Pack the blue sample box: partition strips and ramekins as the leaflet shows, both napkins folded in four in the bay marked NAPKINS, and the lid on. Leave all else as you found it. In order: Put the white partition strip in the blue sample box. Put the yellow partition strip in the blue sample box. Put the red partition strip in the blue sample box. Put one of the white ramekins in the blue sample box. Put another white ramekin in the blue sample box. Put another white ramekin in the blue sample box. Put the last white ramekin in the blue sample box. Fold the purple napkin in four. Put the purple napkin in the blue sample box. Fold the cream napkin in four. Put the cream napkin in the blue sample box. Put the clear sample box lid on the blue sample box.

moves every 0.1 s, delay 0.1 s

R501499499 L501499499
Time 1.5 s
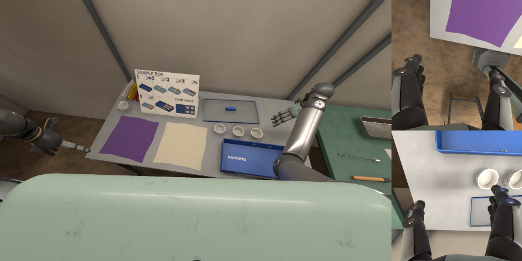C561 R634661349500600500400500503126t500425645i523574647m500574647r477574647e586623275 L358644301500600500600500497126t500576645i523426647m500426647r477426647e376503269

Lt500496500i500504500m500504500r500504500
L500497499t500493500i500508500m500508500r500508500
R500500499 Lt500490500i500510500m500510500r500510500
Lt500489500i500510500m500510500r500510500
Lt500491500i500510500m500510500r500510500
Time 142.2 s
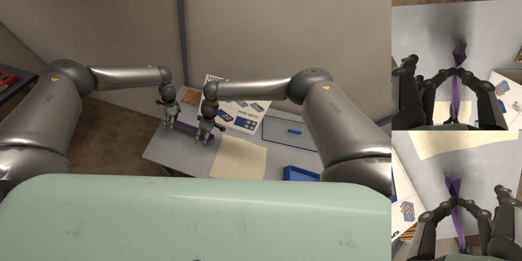C561 R517672337501600500452501412000t500491645i523578645m500508647r477587642e579569317 L469673360501600500545499589000t500508645i523421645m500492647r477422645e417564320

R485528470 L485528470
R485528468 L485527469
R485527468 L485527469
R486526470 L485526470
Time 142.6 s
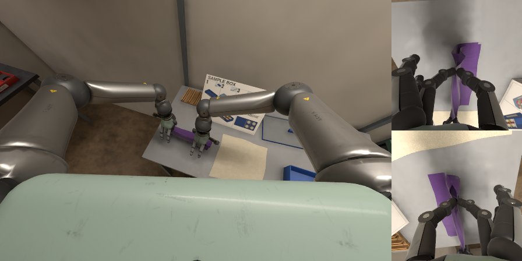C561 R511685325501600501452501412000t500491645i523578645m500508647r477587642e574579316 L463686347501600500545499589000t500508645i523423645m500492647r477422645e409572316

R486524471 L486525471
R488520474 L487520474
R489516477 L489516477
R491512481 L491512481
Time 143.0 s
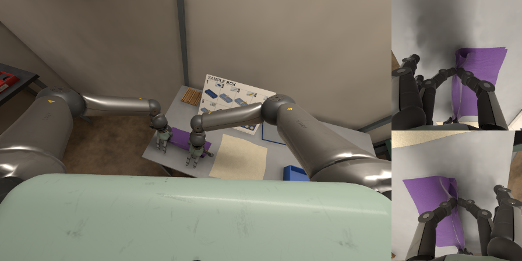C561 R505696313501600501452501412000t500491645i523578645m500508647r477587642e568588313 L456697335501600500546499589000t500508645i523423645m500492647r477422645e403577311

R492510482 L493510483
R497505490 L496505490
hold
hold
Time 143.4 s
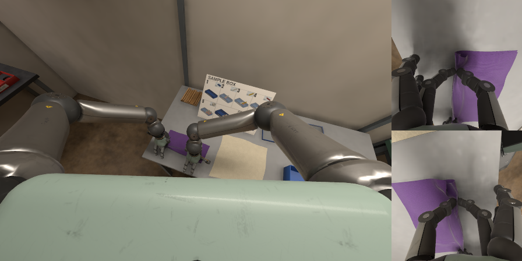C561 R501701307501600501452501412000t500491645i523578645m500508647r477587642e564592311 L453701329501600500546499589000t500508645i523423645m500492647r477422645e400580308

hold
hold
R500499499r500501499 Lm500524487
Rt500511494i500507497m500483491r500505497 Lt500491495i500493497m500517491r500493497
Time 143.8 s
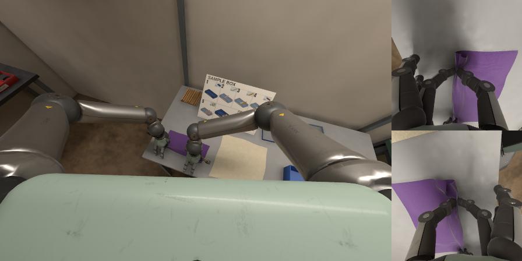C561 R501701307501600501452501412000t500491645i523578645m500508647r477587642e564592311 L453701329501600500546499589000t500508645i523423645m500492647r477422645e400580308

Rt500499498i500514492m500498497r500508494 Lt500502498i500483491m500502497r500483490
Rt500491500i500518489m500509500r500509493 Lt500510500i500481489m500491500r500482489
Rt500489500i500516490m500511500r500508493 Lt500511501i500485490m500489501r500487491
Ri500513490m500511502r500510492 Lt500510501i500491493r500489491
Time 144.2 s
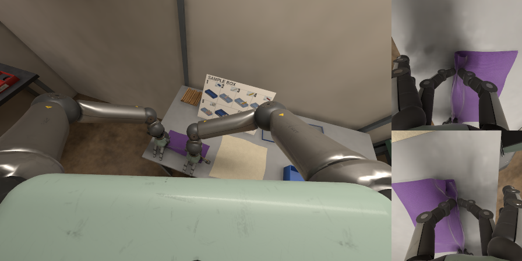C561 R501701307501600501452501412006t500487644i523593637m500511646r477594636e564592311 L453701329501600500546499589007t500513644i523405636m500489646r477406636e400580308

Rt500495500m500505500 Lt500505501i500494495
Rm500502500 Lt500502500m500499500
hold
hold
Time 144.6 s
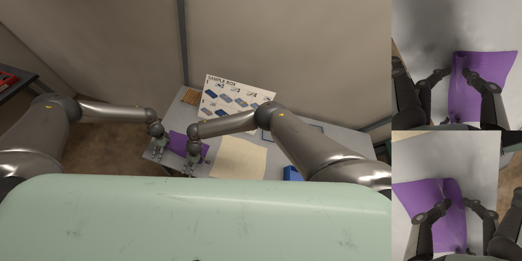C561 R501701307501600501452501412020t500480645i523602629m500518646r477603629e564592311 L453701329501600500546499589020t500520645i523398630m500482647r477398629e400580308

Li500499499
hold
R501498499 L501497499
R501488499 L501487499
R501478500t500498500m500502500 L500477499e495485503
R499472502500501500500t500494500m500506500 L497470497
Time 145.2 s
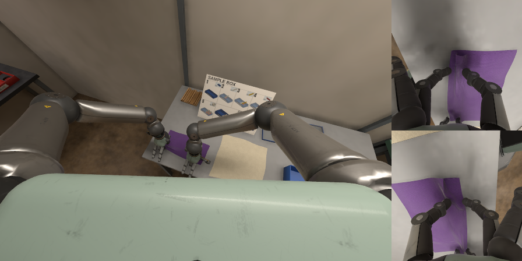C561 R501699307501600501452501412021t500480645i523603629m500518646r477603629e565591311 L453699329501600500546499589020t500520645i523399630m500482647r477398629e399579308

R497471505500504500500t500491500m500509500 L493468492
R495480508500514500500t500489500m500511500 L483474482
R493489511500525500500 L472481472
R491496514500531500500 L466486465
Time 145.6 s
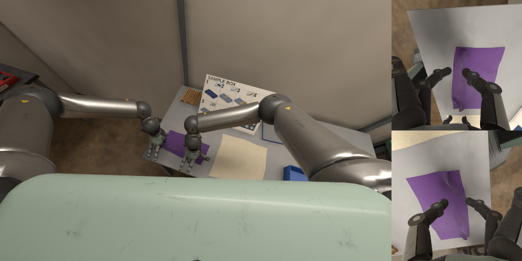C561 R499688309501600501444501417037t500472645i523603629m500527646r477603629e565587313 L449687325501600501545499589020t500520645i523399630m500482647r477398629e391571305

R490498517500532500500e489499501 L464487464
R489499518500532500500e486495503 L464488463
R489499518500531500500e487498501 L465488464
R490500518500532500500e488503498 L465488463
